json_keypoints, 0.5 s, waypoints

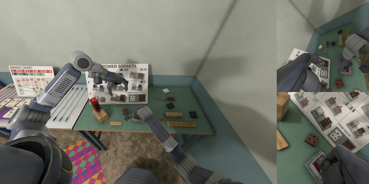R 490 90 38, 0 0 -100, 89 46 0, 0, tips 22 44 81, 17 49 125, 6 44 74, -10 40 66, -22 39 60. L 473 191 323, 0 0 -100, -64 76 0, 71, tips 15 -4 124, 24 -90 125, 6 -89 125, -10 -40 66, -21 -39 60. Base. Camera 115 15 693, 70 12 -70, 17 -99 0
{"right": {"points": [490.8, 89.6, 158.4, 481.4, 84.9, 38.4, 499.1, 94.1, 38.3], "thumb": [21.5, 44.4, 80.6], "index": [17.1, 49.3, 125.0], "middle": [6.2, 43.5, 74.3], "ring": [-9.9, 40.3, 66.5], "little": [-22.2, 38.5, 60.0]}, "left": {"points": [472.8, 191.7, 443.3, 444.1, 226.1, 323.1, 502.4, 156.8, 323.5], "thumb": [14.6, -3.9, 124.4], "index": [24.2, -89.5, 125.4], "middle": [6.2, -89.3, 125.3], "ring": [-9.8, -40.2, 66.0], "little": [-21.0, -38.7, 59.9]}, "base": [0.0, 0.0, 0.000]}

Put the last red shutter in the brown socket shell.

{"right": {"points": [488.9, 89.5, 186.5, 479.2, 84.8, 66.6, 496.9, 94.0, 66.5], "thumb": [21.5, 44.5, 80.7], "index": [17.3, 48.1, 125.0], "middle": [6.2, 43.5, 74.2], "ring": [-9.9, 40.3, 66.3], "little": [-22.2, 38.5, 59.9]}, "left": {"points": [472.6, 191.7, 443.4, 444.0, 226.0, 323.2, 502.2, 157.0, 323.6], "thumb": [14.7, -3.5, 124.4], "index": [24.2, -89.7, 125.4], "middle": [6.2, -88.9, 125.3], "ring": [-9.9, -40.3, 65.8], "little": [-20.7, -38.6, 59.8]}, "base": [-0.1, 0.0, 0.000]}
